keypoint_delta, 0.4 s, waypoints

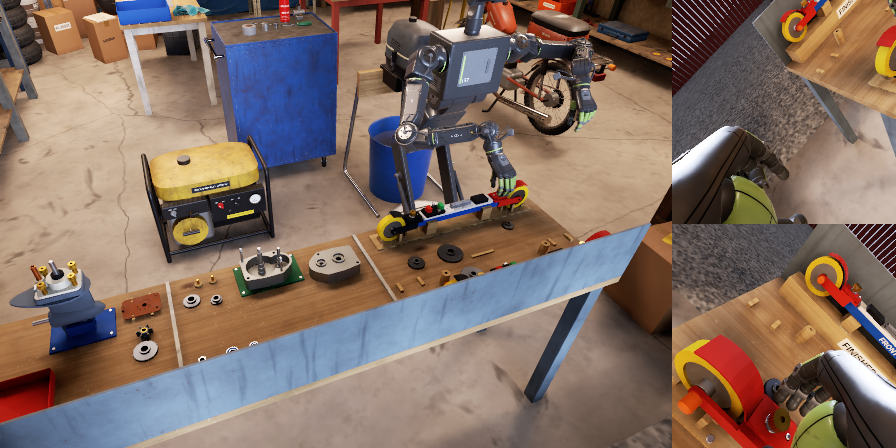R 617 983 1404, 0 100 0, 53 0 -85, 42, tips 14 14 124, 21 71 126, 4 71 125, -13 72 122, -28 74 109. L 954 865 1681, -1 100 -1, -11 0 99, 23, tips 15 -21 125, 15 -73 126, 6 -43 74, -10 -40 66, -21 -39 59. Base. Camera 1089, 1 64 77, 100 -1 0

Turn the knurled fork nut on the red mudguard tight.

R497500499483500467519500537t501508500i499495500m500498500r500497500l500496500 L499500500501499495500499504t500500500i499500500m500500500r500500500l500500500 B500500500
